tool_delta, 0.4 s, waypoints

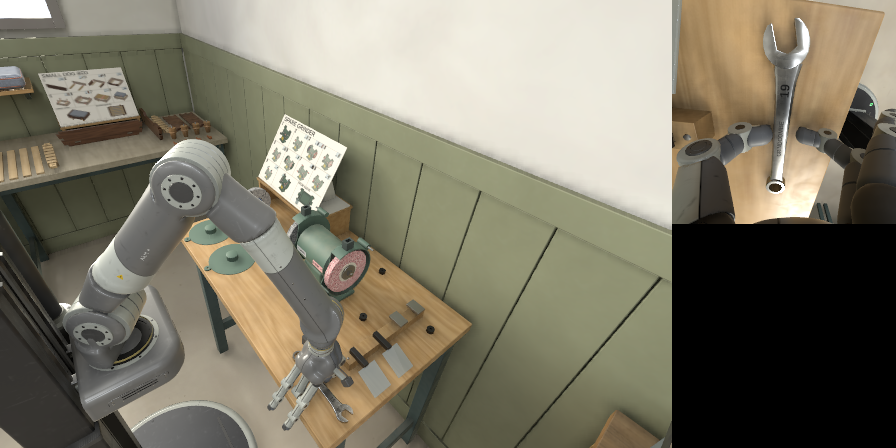R 2 877 481, -1 100 1, -74 0 -67, 28, tips 0 -27 158, 30 123 159, 0 25 160, -30 124 157. Base. Camera 882, 3 58 81, 100 -5 0

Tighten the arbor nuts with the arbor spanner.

R500500497500500500490t500504500i500503497m500493500r500499500 B500500500
